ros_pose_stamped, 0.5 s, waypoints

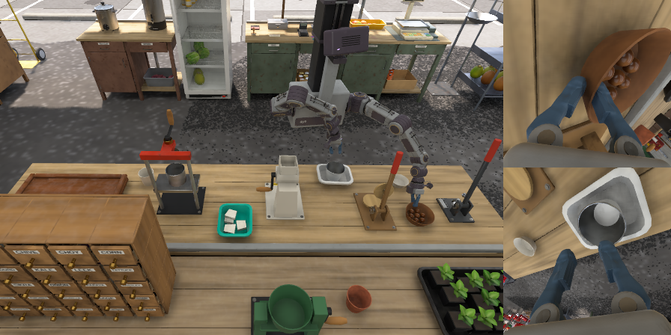R 246 62 232, 13 28 -95, -41 -86 -31, 26. L 501 452 41, 51 -7 -86, 85 -12 51, 4. Base. Camera 1391 -539 1247, -72 9 -69, 12 99 1
right_pose: {position: {x: 0.2464, y: 0.0624, z: 0.2321}, orientation: {x: -0.963, y: 0.218, z: -0.030, w: 0.153}}
right_gripper: {position: 0.0260}
left_pose: {position: {x: 0.5007, y: 0.4520, z: 0.0410}, orientation: {x: 0.729, y: 0.631, z: 0.177, w: 0.199}}
left_gripper: {position: 0.0040}
base: {forward: 0.0000, left: 0.0000, turn_left: 0.000}

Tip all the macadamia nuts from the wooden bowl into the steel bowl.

right_pose: {position: {x: 0.2468, y: 0.0628, z: 0.2323}, orientation: {x: -0.963, y: 0.218, z: -0.031, w: 0.153}}
left_pose: {position: {x: 0.4997, y: 0.4524, z: 0.0700}, orientation: {x: 0.722, y: 0.627, z: 0.191, w: 0.220}}
left_gripper: {position: 0.0004}
base: {forward: 0.0000, left: -0.0001, turn_left: 0.000}
